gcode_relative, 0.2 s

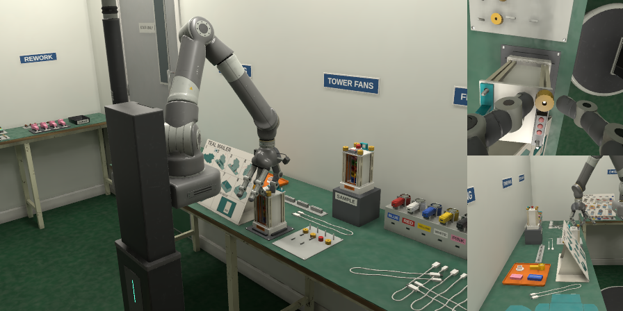R 427 -15 196, 0 0 -100, -100 -8 0, 25, tips 0 -25 176, 30 122 159, 0 23 178, -30 122 159. Base. Camera -709 -1259 881, 59 75 -31, 78 -63 -4

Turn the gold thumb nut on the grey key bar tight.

G91 G1 X0.0 Y0.0 Z0.0 A0.0 B0.0 C5.2 S25.1
M100 (thumb) 0.0 0.2 -1.1
M100 (index) 0.0 1.7 -1.4
M100 (ring) 0.0 0.8 -1.0
